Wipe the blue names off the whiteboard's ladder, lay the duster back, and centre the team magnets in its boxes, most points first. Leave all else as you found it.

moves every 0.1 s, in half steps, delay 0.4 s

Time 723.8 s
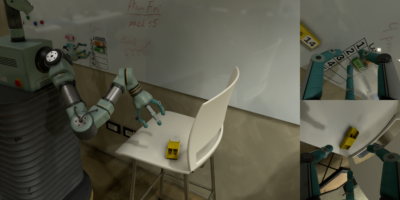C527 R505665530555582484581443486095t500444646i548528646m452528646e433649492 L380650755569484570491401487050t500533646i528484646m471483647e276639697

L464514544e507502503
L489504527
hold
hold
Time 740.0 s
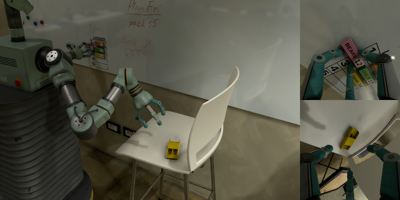C527 R505665530555582484581443486095t500444646i548528646m452528646e433649492 L387652761557499582499400499046t500533647i526485646m474485647e285640698

L498542500
L498542500
L498542500
L498540500
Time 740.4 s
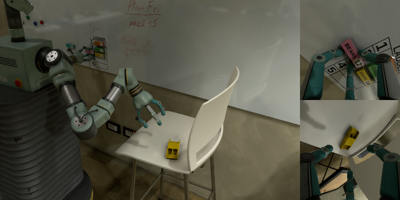C527 R505665530555582484581443486095t500444646i548528646m452528646e433650492 L387659761557499582499400499046t500531647i526485646m474485647e287643697

L498540498t500497499
L498536498
L498530498
L498520498t500500499i502499500m498499500
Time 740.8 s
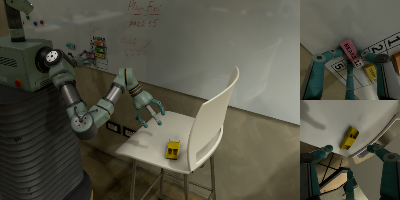C527 R505665530555582484581443486095t500444646i548528646m452528646e433649492 L387667761557499582499400499045t500530647i526485646m474485647e288647695

Lt500501499
Lt500501499m498499500
Lt500500499
hold
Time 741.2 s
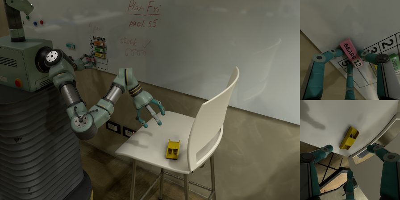C527 R505665530555582484581443486095t500444646i548528646m452528646e433649492 L387673761557499582499400499044t500529646i526485646m474485647e289651693

Lt500500501
Lt500500501
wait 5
L496496501
hold
hold
hold
L493496493
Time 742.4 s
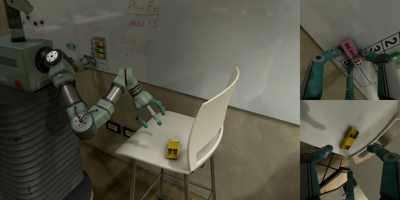C527 R505665530555582484581443486095t500444646i548528646m452528646e433649492 L387675761557499582499400499050t500533647i528484647m472484647e290652693

L487492486500502500500
L473484485505508497500
L461474489511516494500
L453466499518524488500
L454464505520528488500
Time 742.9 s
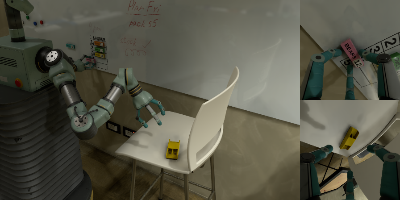C527 R505665530555582484581443486095t500444646i548528646m452528646e433649492 L386674760557499582499400499050t500533647i528484647m472484647e289652693

L467472509516522491500
L483484507
hold
L498496502
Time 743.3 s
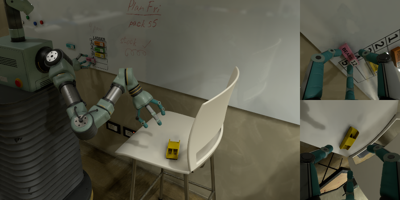C527 R505665530555582484581443486095t500444646i548528646m452528646e433649492 L381670759564491576495400493050t500533647i528484647m472484647e282650693

hold
L498496500
hold
hold
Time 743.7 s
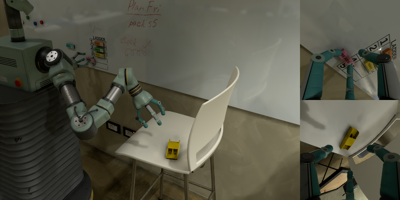C527 R505665530555582484581443486095t500444646i548528646m452528646e433649492 L378668760569485570491401488050t500533647i528484647m472484647e278649692

L502498502
L508496509502502500500
L511496514
L513496514
L510498508
L507498505
hold
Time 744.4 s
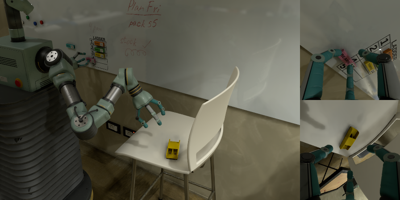C527 R505665530555582484581443486095t500444646i548528646m452528646e433650492 L379667761569485570491401487050t500533647i528484647m472484647e278649693

L504496499
L507496496
L513496491
L522494487m498498501
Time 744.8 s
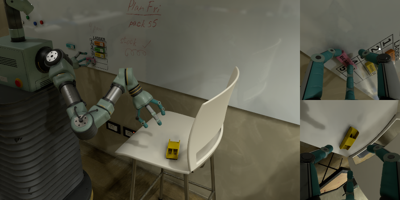C527 R505665530555582484581443486095t500444646i548528646m452528646e433650492 L381667763570484570491401487049t500533647i529484647m472484646e281649693

L531494480i499499500
L538494474
L545494469i498500500m497498501
L550494466
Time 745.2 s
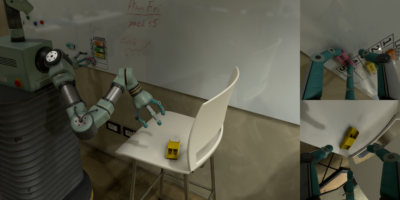C527 R505665530555582484581443486095t500444646i548528646m452528646e433649492 L381667762570485570491401487049t500533647i530484647m473485646e281649693

L554494463i497500500m498497501
L552494465
L550494466i496500499
L545492469
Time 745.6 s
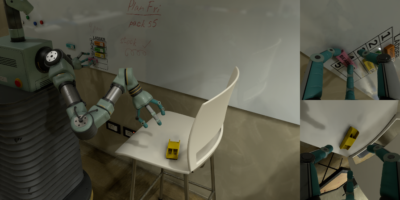C527 R505665530555582484581443486095t500444646i548528646m452528646e433649492 L387667759570485570491401487051t500533647i530483647m472484646e284651693

L538494474i495501499
L527494482
L516494489m500499501
L509494494m501499501
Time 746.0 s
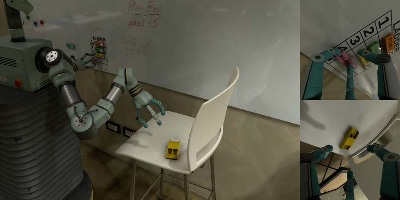C527 R505665530555582484581443486095t500444646i548528646m452528646e433649492 L395667753570485570491401487052t500533647i530483647m470483646e290653692

hold
Li496502499m501499501
Li495502499m501499501
hold
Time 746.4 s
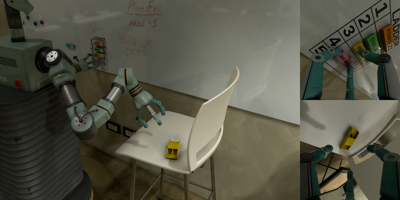C527 R505665530555582484581443486095t500444646i548528646m452528646e433649492 L400666749570485570491401487052t500533647i529483647m470483647e294655692

hold
L496496499m501499500
L491498496500498498500i494502498
L485512485m502500500
L485524474501494496500
L502530469504484491500m500501500
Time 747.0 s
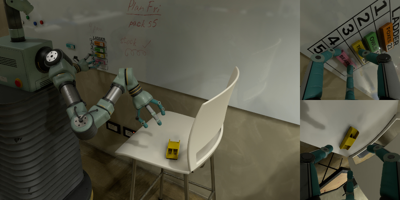C527 R505665530555582484581443486095t500444646i548528646m452528646e433649492 L401666748570485570491401487051t500533647i530483647m471483647e294655692

L523526473507474486500i500500501
L538520484508474488500i503499501
L536514497506478491500i504499501
L526502507
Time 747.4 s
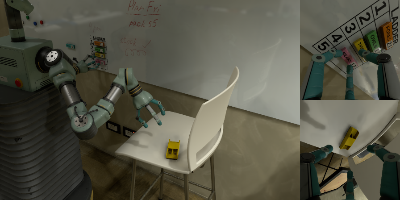C527 R505665530555582484581443486095t500444646i548528646m452528646e433649492 L399669746569484571490401487047t500533647i525485645m472483647e293656690

L514492511
L506482509502498498500
L501478504
L498480500m500501499
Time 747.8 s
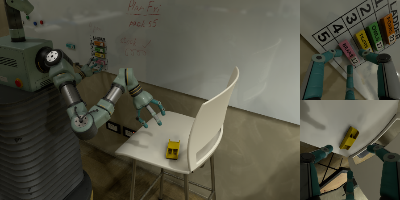C527 R505665530554582484581444486095t500444646i548528646m452528646e433649492 L405672744557477579486403481049t500533647i527484646m472483647e304665684

L498482500
hold
hold
L498496500500500500500i501500501m500502500
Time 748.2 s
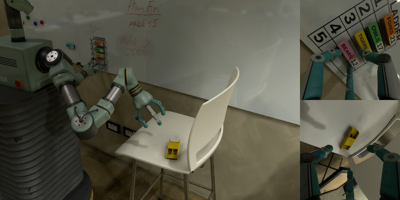C527 R505665530555582484581443486095t500444646i548528646m452528646e433649492 L406671745555475580485403480050t500533647i528484646m472482647e307666683

hold
L498496500
Li501501500m500503500
L495496495
L492498489
L477498486
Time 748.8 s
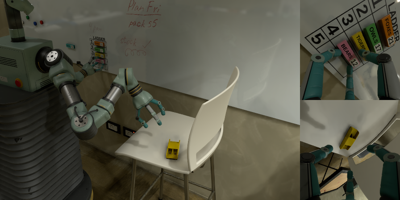C527 R505665530555582484581443486095t500444646i548528646m452528646e433649492 L406669746555476580486403480051t500533647i529483647m471483646e307665684

L458494486
L432486505498502500500i499500500e430484516
L405476535498506502500m500499500
L384466564499508504500
L375462578499508504500
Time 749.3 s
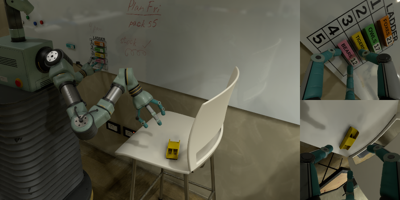C527 R505665530555582484581443486095t500444646i548528646m452528646e433649492 L404669744555476580486403480050t500533647i529484647m471484647e306665684

L374460582497508505500m500499500
L374460582497508505500e398428520
L374458582497510505500
L373460580497510505500
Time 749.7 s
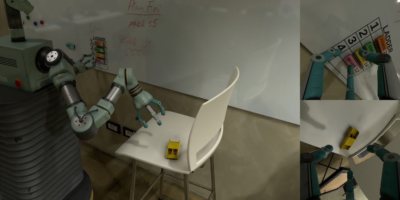C527 R505665530555582484581443486095t500444646i548528646m452528646e433649492 L389666750558477578487403482050t500533647i529484647m471484647e291661687

L374460582496510503500
L374462582496508503500
L374460582499508504500e445438501
L374462582497508505500e458436504
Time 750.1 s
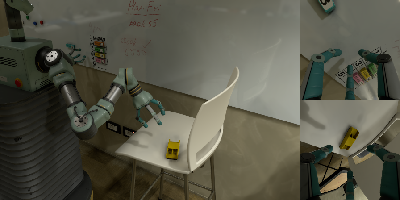C527 R505665530555582484581443486095t500444646i548528646m452528646e433649492 L368659764563480575488402484050t500533647i529484647m471484647e273649691

L390464575499506504500
L423472562496506503500
L460482545
L485490527
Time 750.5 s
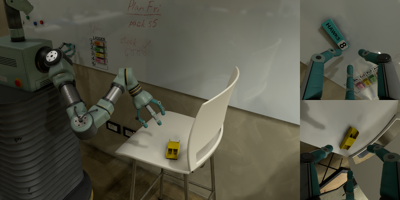C527 R505665530555582484581443486095t500444646i548528646m452528646e433650492 L347653778567483572490402486050t500533647i529484647m471484647e261639691

L499496515
hold
L502496500
hold
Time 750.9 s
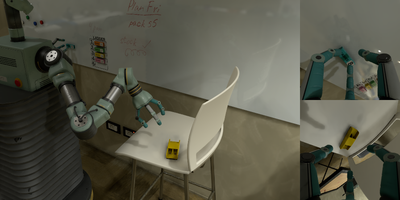C527 R505665531555582484581443486095t500444646i548528646m452528646e433649492 L335649789570485570491401487050t500533647i529484647m471484647e258631693

hold
hold
hold
hold
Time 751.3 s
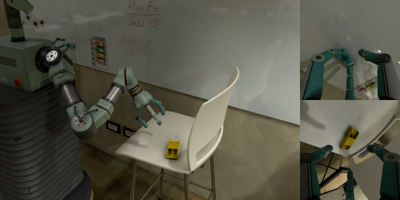C527 R505665531555582484581443486095t500444646i548528646m452528646e433650492 L335649790570485570491401488050t500533647i529484647m471484647e260631693

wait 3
L504498501
L510498508
L515498513502500500500
L513498512
L510498508
hold
L506496501
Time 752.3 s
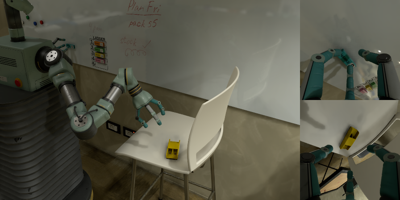C527 R505665530555582484581443486095t500444646i548528646m452528646e433649492 L335649791570485570491401488050t500533647i529484647m471484647e261631694

L506496499
L509496494
L515496491
L524496485i499499499
